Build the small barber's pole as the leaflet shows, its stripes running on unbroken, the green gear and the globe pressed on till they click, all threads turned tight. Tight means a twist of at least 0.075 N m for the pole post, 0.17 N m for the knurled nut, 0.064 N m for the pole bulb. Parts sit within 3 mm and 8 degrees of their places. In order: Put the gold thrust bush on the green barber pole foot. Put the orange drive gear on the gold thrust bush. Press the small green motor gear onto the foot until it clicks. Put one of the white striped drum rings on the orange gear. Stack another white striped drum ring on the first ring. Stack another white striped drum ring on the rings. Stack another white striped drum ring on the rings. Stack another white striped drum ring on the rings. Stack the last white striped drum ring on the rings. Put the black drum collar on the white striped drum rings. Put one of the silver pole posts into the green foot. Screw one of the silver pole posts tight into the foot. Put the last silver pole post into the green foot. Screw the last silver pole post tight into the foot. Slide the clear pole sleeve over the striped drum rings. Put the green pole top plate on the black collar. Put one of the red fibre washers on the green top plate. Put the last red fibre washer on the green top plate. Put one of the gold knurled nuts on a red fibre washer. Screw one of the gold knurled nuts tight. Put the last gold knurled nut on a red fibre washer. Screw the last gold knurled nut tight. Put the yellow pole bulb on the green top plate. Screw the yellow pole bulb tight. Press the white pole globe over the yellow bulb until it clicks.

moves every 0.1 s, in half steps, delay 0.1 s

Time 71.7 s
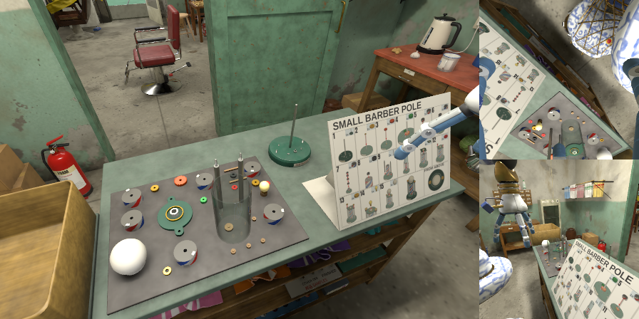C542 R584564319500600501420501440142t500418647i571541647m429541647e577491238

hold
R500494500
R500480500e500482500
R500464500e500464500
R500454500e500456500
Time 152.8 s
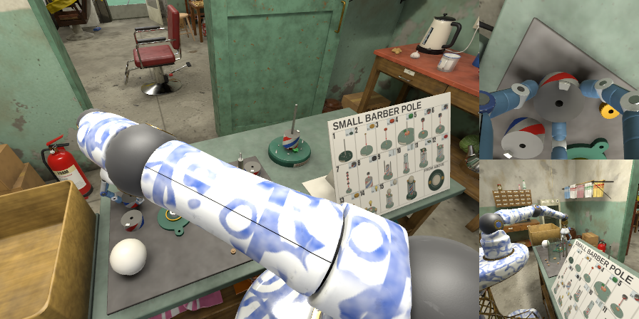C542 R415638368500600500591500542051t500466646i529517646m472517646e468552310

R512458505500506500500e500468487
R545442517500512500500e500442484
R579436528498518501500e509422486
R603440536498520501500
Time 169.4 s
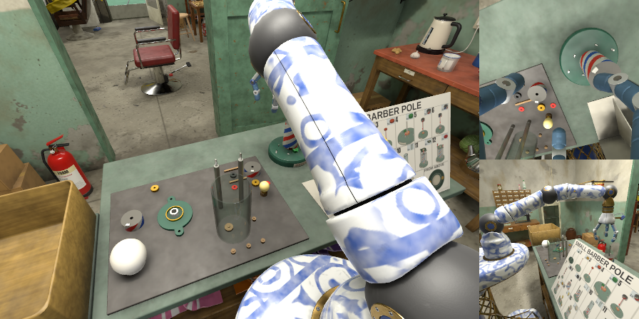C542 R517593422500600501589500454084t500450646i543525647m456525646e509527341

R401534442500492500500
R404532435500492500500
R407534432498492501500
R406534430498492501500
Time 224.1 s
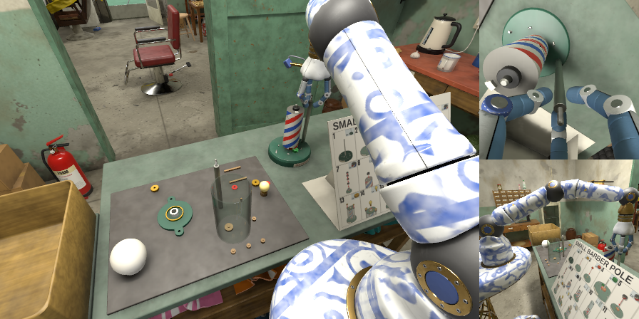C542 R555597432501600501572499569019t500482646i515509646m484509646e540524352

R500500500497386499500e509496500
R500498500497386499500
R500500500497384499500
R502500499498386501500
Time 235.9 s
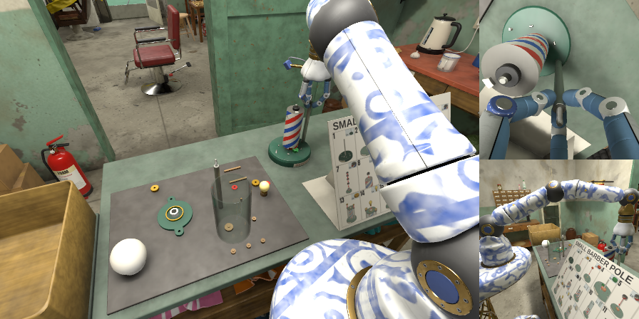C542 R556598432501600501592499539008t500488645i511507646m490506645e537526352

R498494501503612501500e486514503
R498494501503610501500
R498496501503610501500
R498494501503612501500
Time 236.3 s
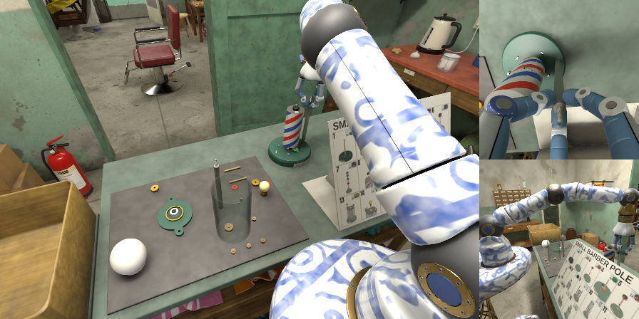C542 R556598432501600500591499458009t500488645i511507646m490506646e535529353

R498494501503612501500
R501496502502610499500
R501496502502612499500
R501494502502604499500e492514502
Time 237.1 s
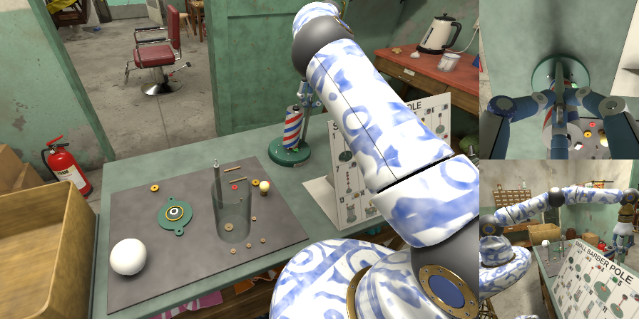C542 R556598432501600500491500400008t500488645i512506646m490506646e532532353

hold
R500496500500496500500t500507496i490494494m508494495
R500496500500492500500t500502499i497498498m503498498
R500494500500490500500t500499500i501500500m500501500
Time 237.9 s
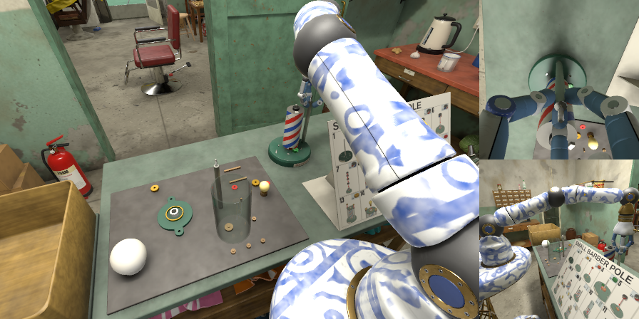C542 R556598432501600500523500403013t500486645i514508647m488507646e534530353

R502500499497386499500i501500499
R501500497498386501500e503492496
R499500498498386501500
R498500501499386498500m499500500
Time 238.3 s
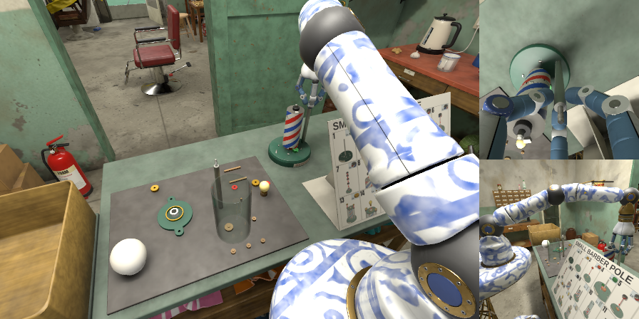C542 R556598432501600500588499453015t500485645i514508646m487508646e535528353

R500500500499386498500t500499500m498501500
R502500499498386501500
R501500497496386502500
R500498500497384499500t500499501i501501501
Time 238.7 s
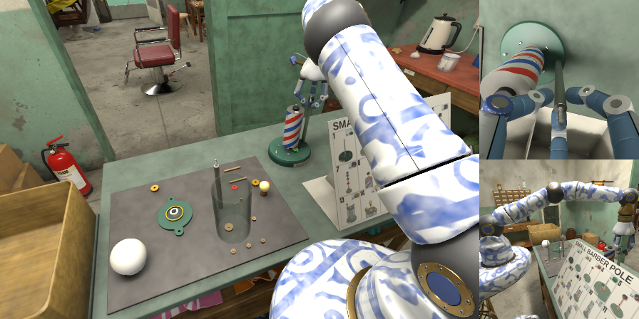C542 R556598432501600501593499536017t500484645i515508646m486508646e538525352

R500498500499386498500t500499501
R500500500498386501500t500499501e511494499
R500500500498386501500
R500500500497386499500t500499500m499500501
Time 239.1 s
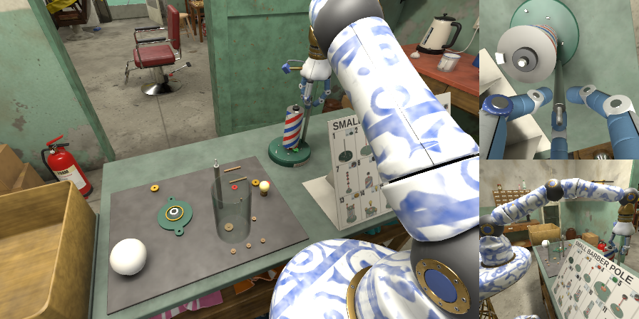C542 R556598432501600501534499594019t500483646i515509647m485509646e540523352

R502500499497386499500
R502500499497384499500
R500500500498384501500
R500500500498386501500
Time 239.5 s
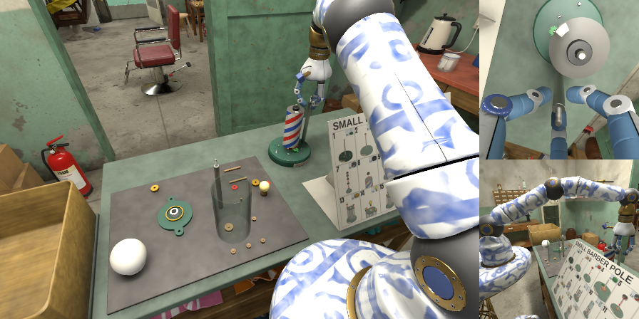C542 R556598432501600500451500587020t500482646i516509647m484509647e544521352

R500500500497386499500e511498499
R500498500497386499500
R500500500498386501500
R500500500498386501500
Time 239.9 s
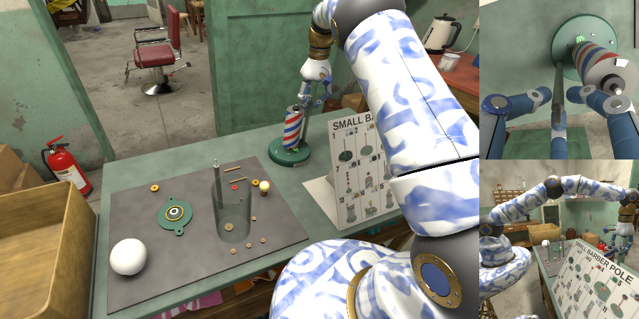C542 R556598432501600500402501520020t500482646i516509647m484509647e548521352

R499500498497386499500
R498500501497386499500
R500500500498386501500e511498499
R500500500498386501500
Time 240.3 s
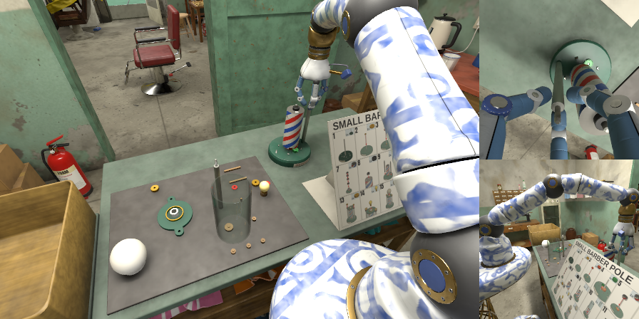C542 R556598432501600500420501439020t500482646i516509647m484509647e551520352

R497500499498394501500
R500498500500434500500
R500498500500474500500
hold
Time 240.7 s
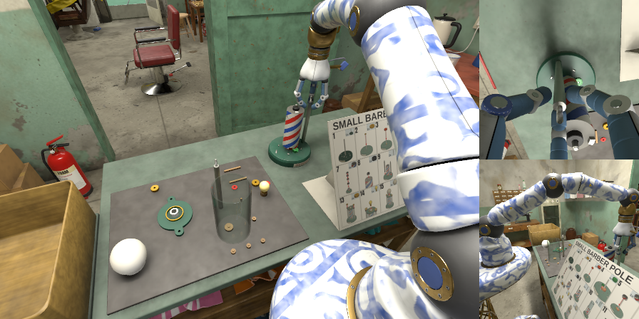C542 R556598432502600500470501404020t500482646i516509647m484509647e553520352

hold
R500500500500508500500t500502500i497498500m503498500
R500500500500516500500t500505500i495497500m505497500
R502500499500532500500m505497500
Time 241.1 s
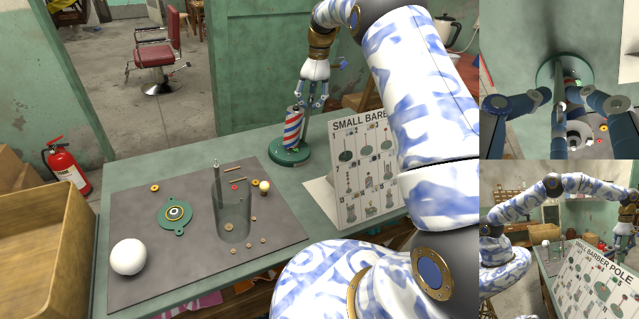C542 R556598432502600500467500405018t500483646i515508647m485508647e553520352

R502500499502550499500t500505500i496498499m504498499
R500500500503578501500t500502499i496498498m504498498
R500498500503598501500t500506497i491495495m509495495
R500500500502608499500t500510494i486492491m513492491
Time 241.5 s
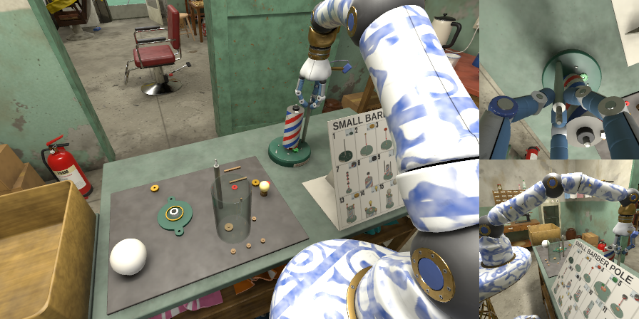C542 R556598432501600500429501430011t500486647i512506647m489506647e551520352

R500498500502612499500t500511494i485492491m514492491
R499498498502612499500
R501498497503612501500e478504501
R499496498503610501500m512492492
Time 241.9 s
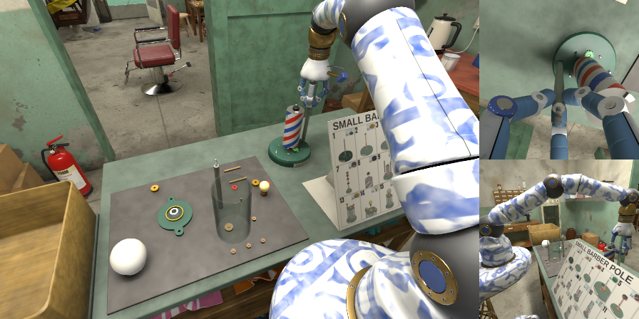C542 R556598432501600500400501505008t500487646i511506646m490506646e547521352

R499496498500612500500i486493492
R499496498501610502500
R499496498503610501500
R499496498502610499500
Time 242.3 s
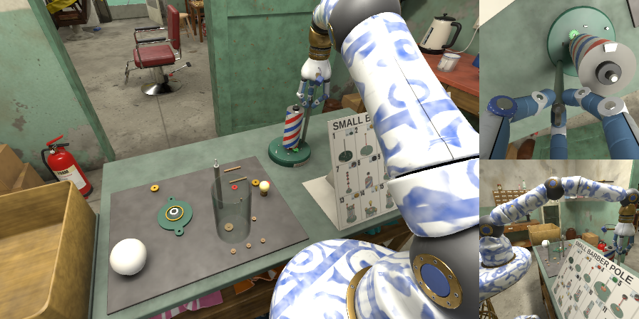C542 R556598432501600500436500577008t500487646i510506646m489505646e544522352

R499496498502610499500
R499496498502610499500
R499496498503612501500
R499496498503612501500e480508501
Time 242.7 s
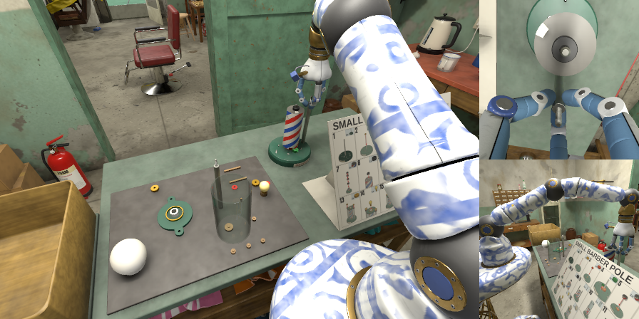C542 R556598432501600500513500599008t500487646i510506646m489505646e541523352

R497496499503612501500
R497496499502608499500
R497496499502608499500
R498496501503612501500
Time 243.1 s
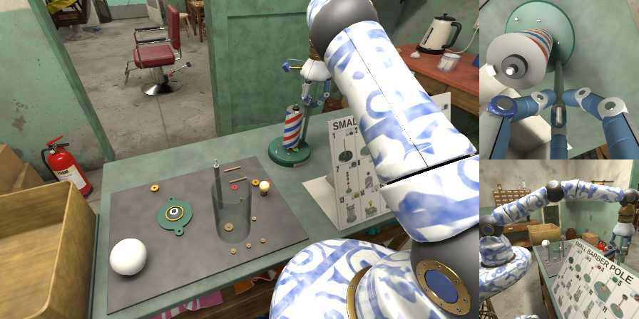C542 R556598432501600500582499557008t500488646i510507646m489506646e538526353

R498494501503610501500
R497494499503612501500
R498494501502610499500e485516501
R498494501502612499500
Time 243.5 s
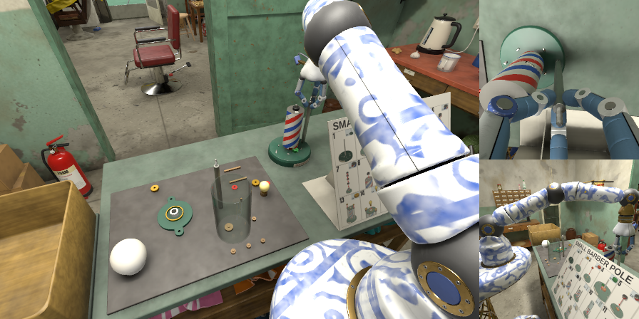C542 R556598432501600500597499478008t500488646i510507646m489506646e535528353

R498494501503610501500
R500494500503610501500i487490491m514491491
R500494500502612499500
R498494501502610499500
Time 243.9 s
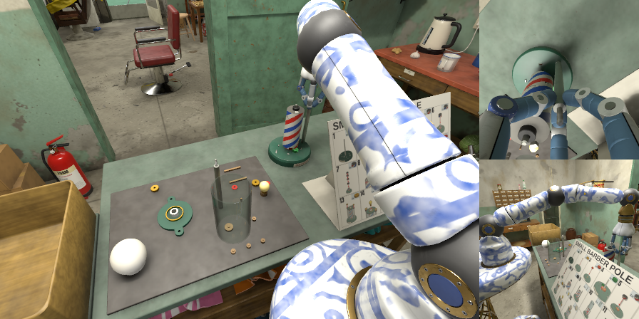C542 R556598432501600500550499413008t500488645i510507646m489506646e534531353

R500494500503604501500
R500494500503564501500
R500494500502524499500
hold
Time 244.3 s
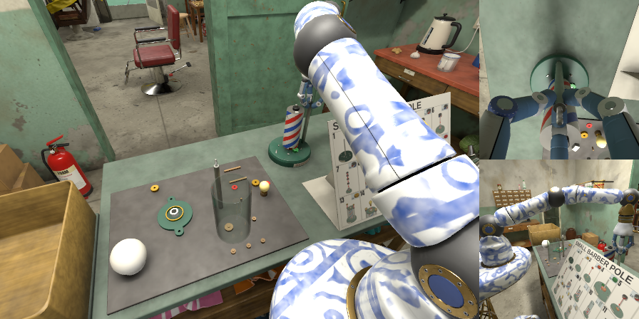C542 R556598432501600500492500400008t500488645i511507646m490506646e533531353

hold
R500500500500500500500
hold
R500498500
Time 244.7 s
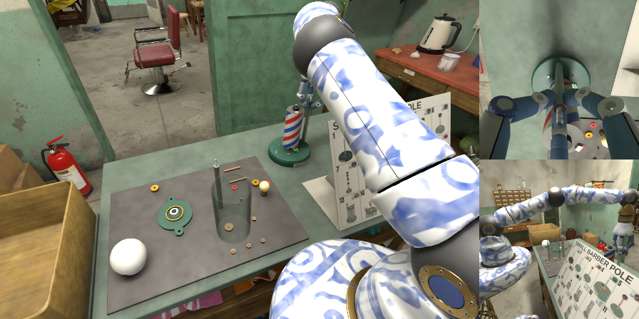C542 R556599432502600500491500400008t500488645i511506646m490506646e533531353

hold
R500500500500500500500
Rt500509495i486492491m512491492
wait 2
Ri487492492m512492493
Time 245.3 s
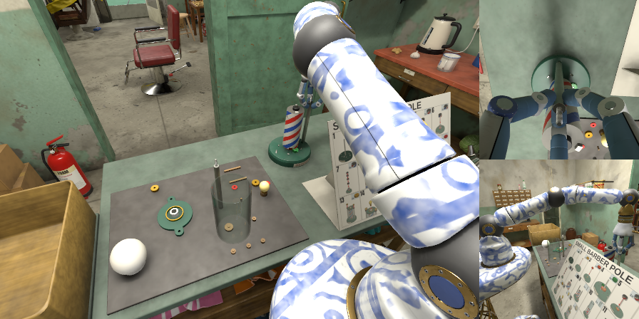C542 R556599432502600500490500400008t500488645i510506646m490506646e533531353

R500496500500496500500t500504498i494496497m506496497
R500494500500492500500t500499500i500500501m500501500
R500494500500488500500i501500500m499501500
R500494500500480500500t500499500i501501500m499501500
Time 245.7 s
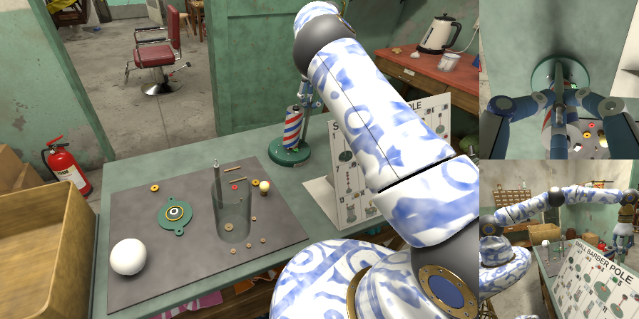C542 R556598432502600500494500400011t500486646i512507647m489506646e533531353

R500498500498444501500t500498500i502501499m498501500
R500500500497408499500
R500500500497392499500
R500500500498386501500
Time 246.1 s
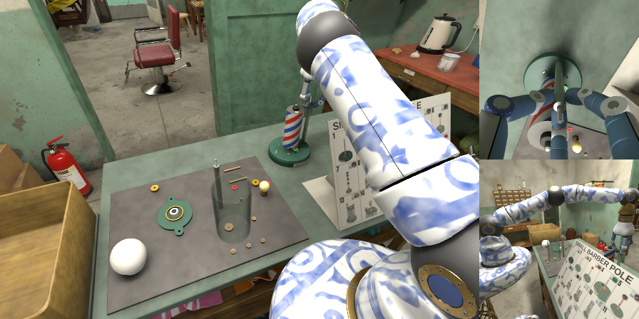C542 R556598432502600500542499409015t500484646i513508646m487508646e535529353

R500500500498384501500t500499500i501500500m499501500e505492497
R499500498499386498500i502500500m498501500
R499500498499386498500t500498501
R500498500498386501500
